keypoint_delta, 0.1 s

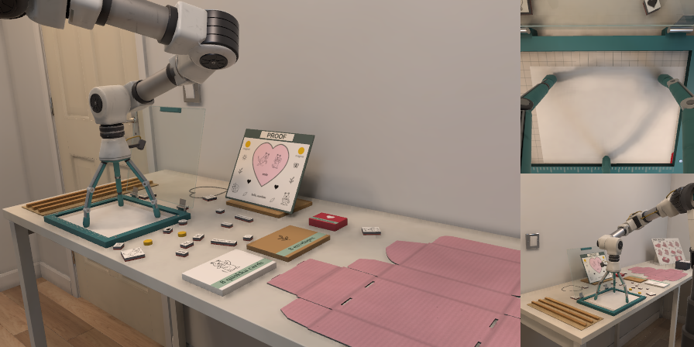R -378 375 1180, 0 100 1, 31 0 -95, 175, tips 0 -98 200, 85 48 199, -86 48 199. Base. Camera 394, -1 23 97, 100 4 0

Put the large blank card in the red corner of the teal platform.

R502504496505500494501501507t500502500i498500501m508499503 B500500500
